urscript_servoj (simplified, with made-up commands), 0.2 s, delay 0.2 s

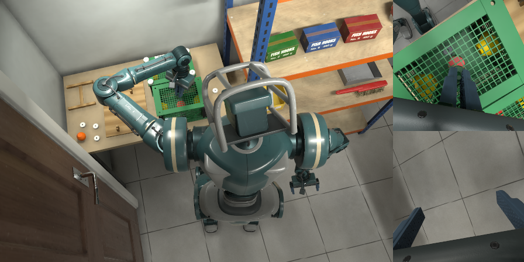R joints 22 34 -124 57 -131 32 -110, 56 -375 435, -29 -25 -92, -7 97 -24, 110. L joints 91 52 -96 115 96 -98 30, 365 231 948, -21 14 -97, 56 83 0, 7. Torso joints 396. Base. Camera -342 98 2205, 39 4 -92, -1 -100 -5
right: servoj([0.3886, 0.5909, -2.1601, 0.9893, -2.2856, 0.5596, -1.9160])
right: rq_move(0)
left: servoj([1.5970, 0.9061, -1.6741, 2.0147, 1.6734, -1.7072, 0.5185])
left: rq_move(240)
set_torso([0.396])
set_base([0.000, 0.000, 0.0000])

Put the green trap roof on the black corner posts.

left: servoj([1.5771, 0.9024, -1.6830, 2.0073, 1.6535, -1.6894, 0.5230])
left: rq_move(255)
